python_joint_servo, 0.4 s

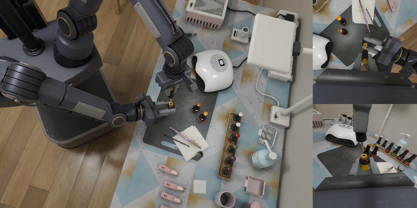R joints -44 81 -2 70 123 31 8, 460 390 93, 19 92 -34, 94 -8 33, 27. L joints 21 14 -2 98 -13 56 164, 428 399 186, 12 -7 -99, 4 -100 8, 17. Torso joints 441. Camera 701 170 1017, -28 18 -94, 45 89 4
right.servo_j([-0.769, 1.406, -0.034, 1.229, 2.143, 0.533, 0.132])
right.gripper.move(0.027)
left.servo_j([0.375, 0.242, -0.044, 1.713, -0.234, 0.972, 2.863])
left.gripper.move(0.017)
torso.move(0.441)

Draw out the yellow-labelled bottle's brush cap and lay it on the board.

right.servo_j([-0.671, 1.445, -0.004, 1.181, 1.800, 0.619, 0.474])
right.gripper.move(0.000)
left.servo_j([0.569, 0.192, -0.006, 1.848, 0.041, 0.667, 2.432])
left.gripper.move(0.000)
